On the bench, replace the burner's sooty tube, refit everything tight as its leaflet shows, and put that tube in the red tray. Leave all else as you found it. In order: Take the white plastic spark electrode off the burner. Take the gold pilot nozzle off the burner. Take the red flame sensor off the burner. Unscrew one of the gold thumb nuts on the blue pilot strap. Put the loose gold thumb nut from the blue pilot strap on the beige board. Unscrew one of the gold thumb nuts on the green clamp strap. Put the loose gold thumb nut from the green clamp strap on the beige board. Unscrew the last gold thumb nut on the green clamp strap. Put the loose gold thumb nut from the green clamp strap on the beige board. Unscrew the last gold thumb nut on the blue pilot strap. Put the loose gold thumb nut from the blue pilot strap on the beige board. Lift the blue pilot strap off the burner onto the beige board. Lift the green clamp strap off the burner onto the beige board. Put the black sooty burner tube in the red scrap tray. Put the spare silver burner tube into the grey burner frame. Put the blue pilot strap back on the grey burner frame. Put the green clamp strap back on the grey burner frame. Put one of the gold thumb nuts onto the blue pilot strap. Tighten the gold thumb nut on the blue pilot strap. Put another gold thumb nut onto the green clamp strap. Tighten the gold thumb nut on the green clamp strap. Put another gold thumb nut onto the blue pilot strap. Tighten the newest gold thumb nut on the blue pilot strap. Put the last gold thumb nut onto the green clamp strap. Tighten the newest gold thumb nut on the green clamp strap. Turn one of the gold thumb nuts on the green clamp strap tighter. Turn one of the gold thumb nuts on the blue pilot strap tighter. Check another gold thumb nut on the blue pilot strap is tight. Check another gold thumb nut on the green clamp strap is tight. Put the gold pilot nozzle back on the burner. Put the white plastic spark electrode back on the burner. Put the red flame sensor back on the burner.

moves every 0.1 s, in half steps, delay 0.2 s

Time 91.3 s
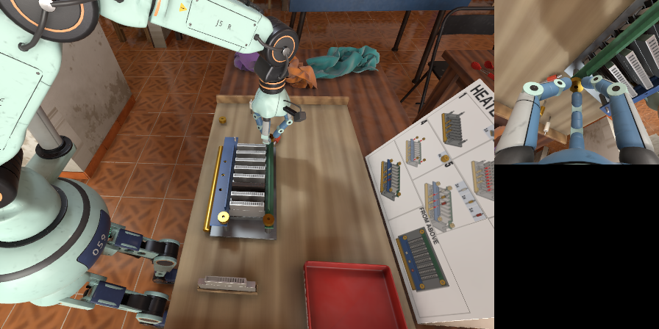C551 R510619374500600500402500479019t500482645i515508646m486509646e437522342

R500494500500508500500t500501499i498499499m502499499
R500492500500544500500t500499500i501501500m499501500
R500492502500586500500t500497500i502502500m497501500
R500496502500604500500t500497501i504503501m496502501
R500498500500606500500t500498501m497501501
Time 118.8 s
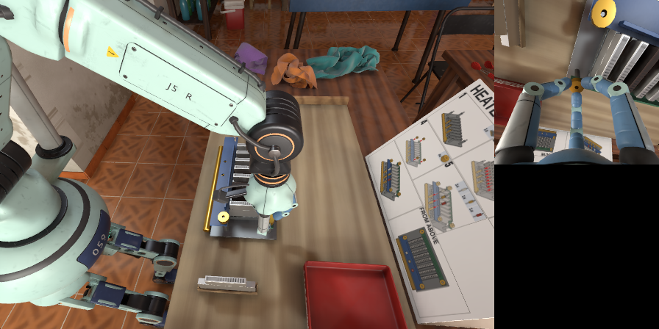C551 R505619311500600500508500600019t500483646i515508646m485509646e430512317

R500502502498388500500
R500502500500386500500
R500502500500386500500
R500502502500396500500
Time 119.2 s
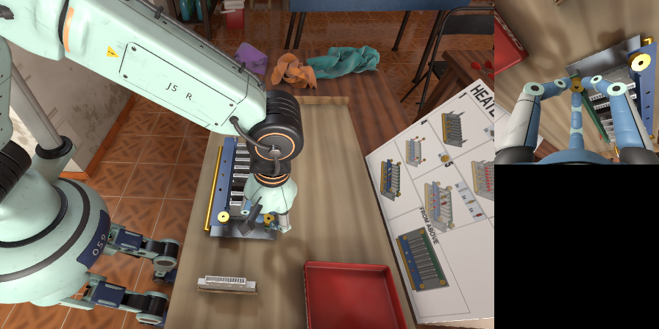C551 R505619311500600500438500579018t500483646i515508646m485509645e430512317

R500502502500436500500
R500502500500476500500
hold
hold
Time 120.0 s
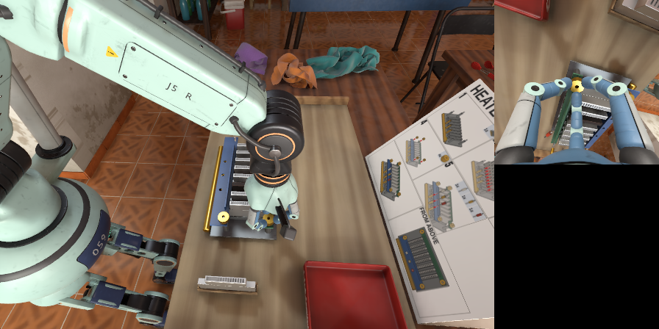C551 R506618312500600500404500530017t500484646i515508646m486508645e430512317

R500496500500606500500i502502500m497501500
R500500500500610500500t500497500i502502500m498501501
R500500500500610500500t500498501i502502500m498501501
R500500500500610500500
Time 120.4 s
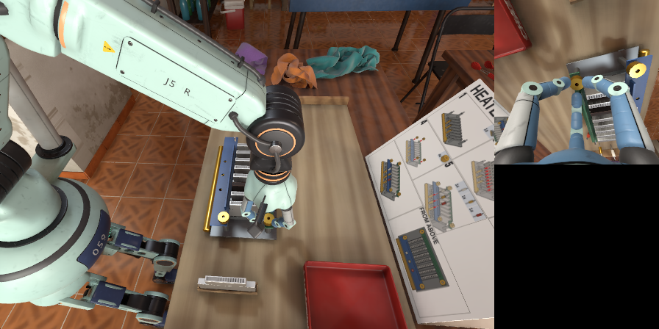C551 R505617312500600500442500581022t500481646i517509646m484509645e430512317

R500500500502608500500
R500500500502608500500
R500500500500608500500
R500500500500610500500
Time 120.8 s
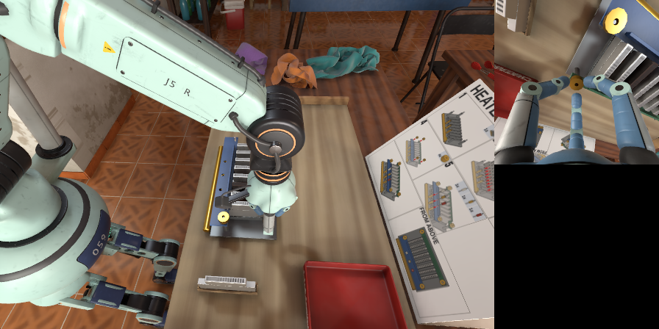C551 R505617312500600500521500598026t500479647i518511646m482510646e430512317

R500500500500610500500
R500500500500610500500
R500500500502608500500
R500500500502608500500
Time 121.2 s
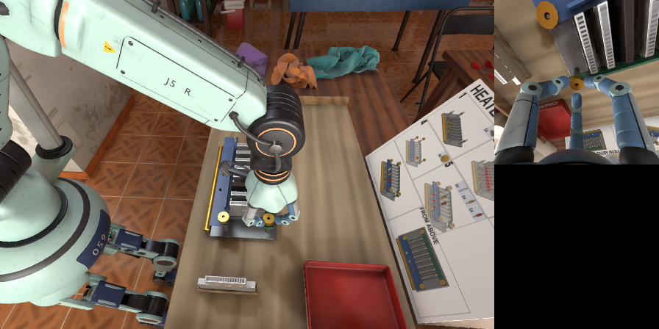C551 R505617312500600500587500550026t500479647i518511646m482510646e430512317

R500500500500610500500
R500500500500610500500
R500500500500608500500
R500500500500610500500
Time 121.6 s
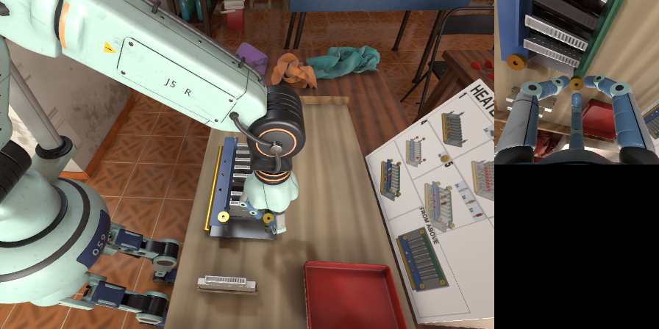C551 R505617312500600500595500470026t500479647i518511646m482510646e430512317

R500500500500610498500
R500500500500610498500
R500500500502608500500
R500500500502608500500
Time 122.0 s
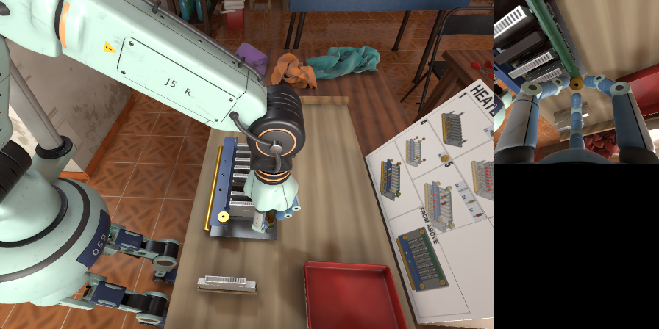C551 R506617312500600500542500409026t500479647i518511646m482510646e430512317

R500500500500610500500
R500500500500610500500
R500500500500608500500
R500500500500608500500
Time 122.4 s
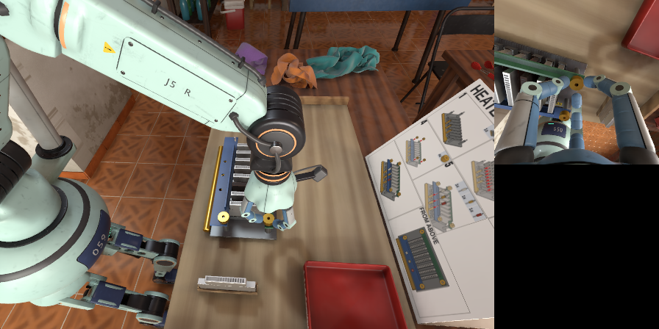C551 R506617312500600500461500408026t500479647i518511646m482510646e430512317

R500504500500608500500
R500508500500602500500
R500508500500564500500
R500506500500522500500
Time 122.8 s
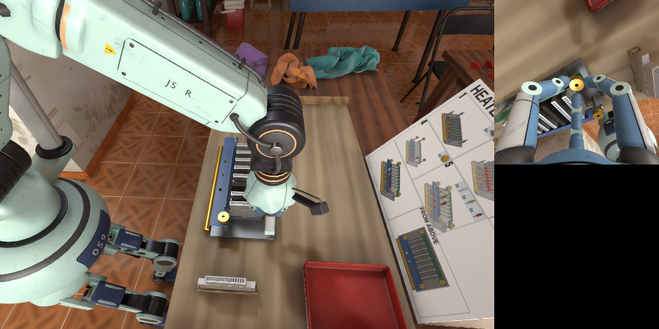C551 R505618312500600500406500465026t500479647i518511646m482510646e430512317

hold
hold
hold
R500502500500496500500t500505500i496498501m503498501
R500502500500494500500
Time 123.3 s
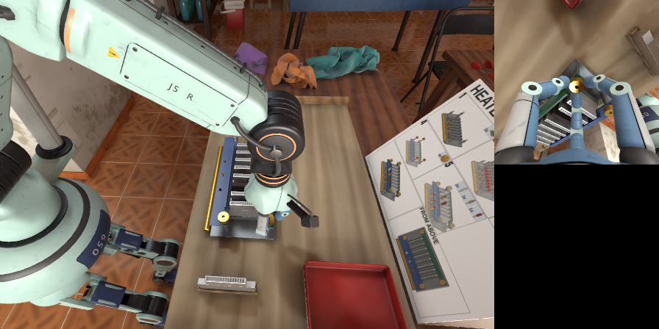C551 R505619312500600500401500484026t500479647i518511646m482510646e431513317

R500500500500494500500t500506500i496498500m504498500
R500500500500490500500t500502499i498499499m502499499
R500502500500478500500t500505498i494496497m506496497
R500502500500460500500t500508496i490494495m511494495
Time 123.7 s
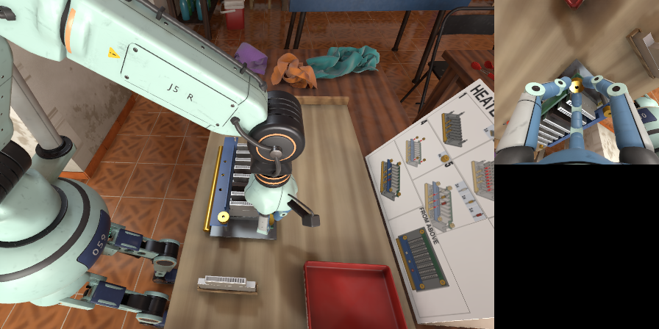C551 R506619312500600500402500480021t500482647i516510648m483510648e431513317

R500500500500430500500t500509495i488492493m513493493
R500500500500402500500t500508496i491493495m511495495
R500500500500388500500t500506497i493494496m509496496
R500500500500388500500t500507497i492493496m510495495
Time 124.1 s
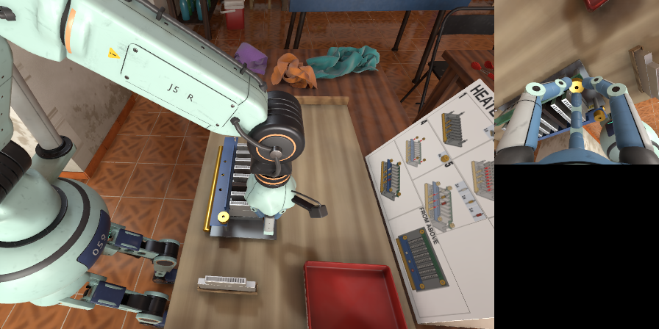C551 R506619312500600500413500450019t500483647i515510647m484509647e431513317

R500500500500388500500t500508497i491493495m511494495
R500500500500386500500t500509496i490492494m512494494
R500500500500386500500
R500500500500384500500
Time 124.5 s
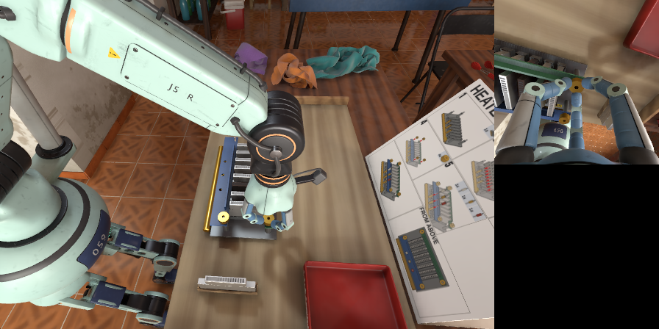C551 R505619312500600500491500400019t500483647i515509647m484509647e431513317

R500500500500386500500
R500500500500388500500
R500500500500388500500
R500500500500386500500
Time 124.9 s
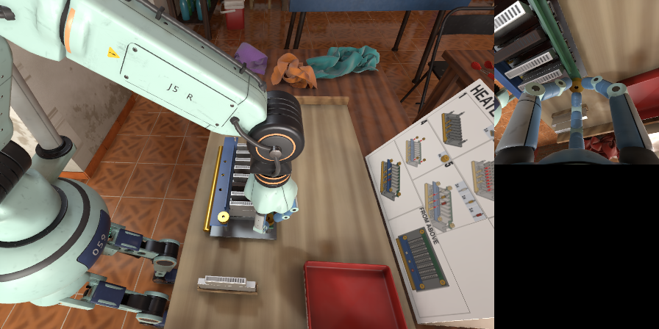C551 R505619312500600500562500422019t500483646i515509646m485509647e431513317

R500500500498384500500
R500500500498386500500
R500500500500388500500
R500500500500386500500
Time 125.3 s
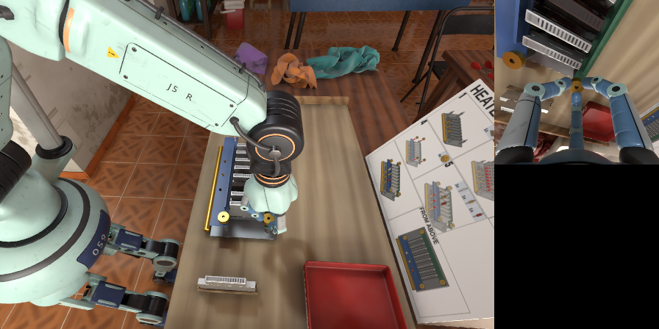C551 R505619312500600500600500508018t500483646i515509646m485509647e431512317

R500500500500386500500
R500500500498388500500
R500500500498386500500
R500500500500386500500i491492495m511494494
